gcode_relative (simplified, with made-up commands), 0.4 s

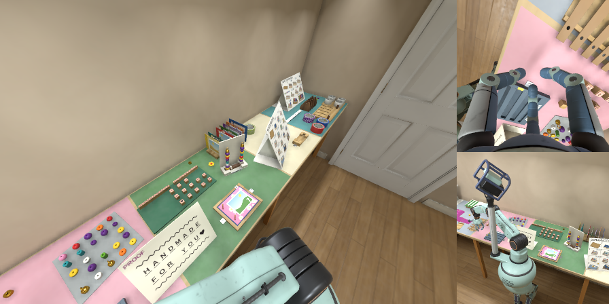R 211 638 81, 0 1 -100, 100 0 0, 29, tips 0 -22 147, 19 11 147, -19 11 146. Base. Camera 28 149 741, 51 -54 -67, -73 -69 0

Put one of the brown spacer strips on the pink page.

G91 G1 X0.0 Y0.0 Z0.0 A0.0 B0.0 C0.0 S28.1
M100 (base) 14.3 63.1 0.2
